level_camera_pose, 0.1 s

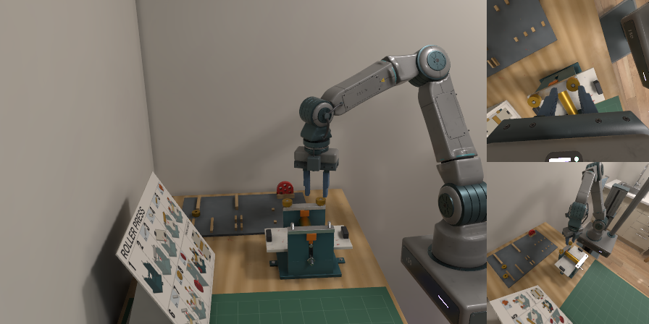R 175 570 1263, 1 100 0, 94 -1 -33, 37. Base. Camera 753, -1 35 94, 100 4 0
R544643566501600500594499467037 B500500500

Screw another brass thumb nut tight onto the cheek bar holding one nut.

R535641566501600500600499495037
